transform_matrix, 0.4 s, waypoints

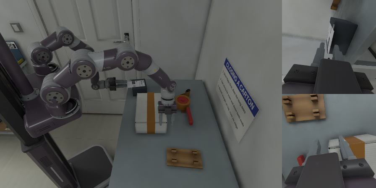R 491 -396 135, -17 -23 -96, -82 58 1, 52. L 514 107 80, 88 -46 -7, -7 3 -100, 26. Base. Camera 69 -824 868, 40 64 -66, 83 -55 -4
right matrix: -0.552 -0.817 -0.170 0.491 -0.784 0.577 -0.229 -0.396 0.285 0.007 -0.958 0.135; gripper: 0.052
left matrix: -0.465 -0.065 0.883 0.514 -0.885 0.034 -0.464 0.107 0.000 -0.997 -0.073 0.080; gripper: 0.026
base: 0.000 0.000 0.000

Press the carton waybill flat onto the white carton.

right matrix: -0.551 -0.817 -0.171 0.491 -0.784 0.577 -0.229 -0.396 0.286 0.008 -0.958 0.135
left matrix: -0.464 -0.068 0.883 0.535 -0.886 0.036 -0.462 0.097 -0.001 -0.997 -0.077 0.079
